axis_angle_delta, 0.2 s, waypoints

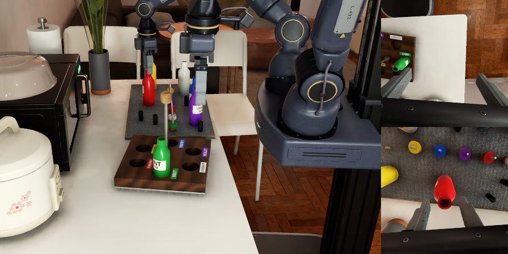R 547 -349 892, -1 0 -100, -31 95 0, 48. L 349 382 1110, 0 0 -100, 0 100 0, 110. Base. Camera 348 1308 1474, 2 -90 -44, -100 -3 2

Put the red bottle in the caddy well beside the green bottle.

right position: 0.0 0.0 -1.3; rotation: 0.12 -0.99 -0.09 0.2
left position: 0.0 0.0 0.0
base: 0.0 0.0 0.0
